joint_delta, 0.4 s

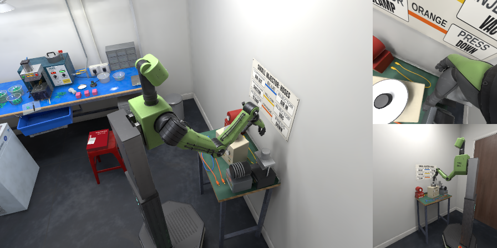R joints 39 0 92 -109 23, 598 -143 1104, -22 24 -95, 91 -31 -28, 96, tips 15 -12 123, 21 106 124, 4 106 125, -13 107 122. Torso joints 856. Base. Camera -244 -918 2131, 35 68 -65, 86 -51 -7

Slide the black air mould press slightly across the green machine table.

R504500485506515500
